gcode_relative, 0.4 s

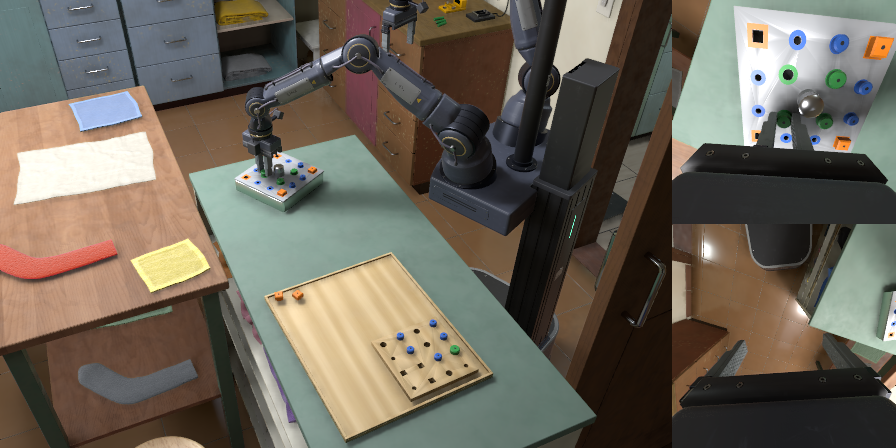R 445 -2 309, 0 0 -100, 0 100 0, 110. L 534 500 63, 0 -1 -100, -100 -9 0, 20. Base. Camera -691 1522 1157, 52 -57 -64, -74 -67 -1

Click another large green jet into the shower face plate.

T1 G91 G1 X-0.2 Y-0.8 Z0.1
T2 G91 G1 X0.1 Y-1.4 Z-13.2 A0.0 B0.0 C0.0 S0.3
